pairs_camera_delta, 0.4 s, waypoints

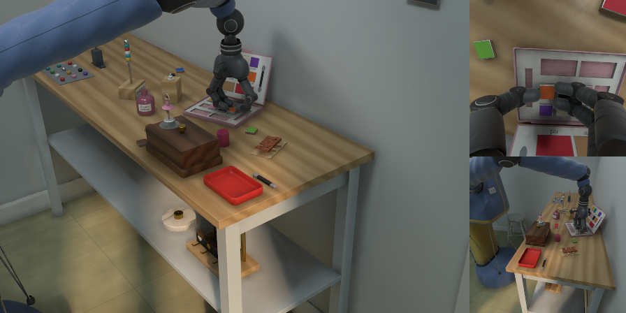R -5 -141 1682, 3 87 49, -82 -26 50, 20, tips 0 -23 159, 15 20 160, -15 20 160. Base. Camera 717, -3 -87 -49

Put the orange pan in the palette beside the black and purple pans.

position x=+0 y=+3 z=+2 rotation rx=+0.0 ry=-0.4 rz=-0.2 grip=-15 thumb thumb_x=+0 thumb_y=+5 thumb_z=-2 index index_x=+0 index_y=-3 index_z=-1 middle middle_x=+0 middle_y=-3 middle_z=-1 | base forward=+0 left=+0 turn_left=+0.0
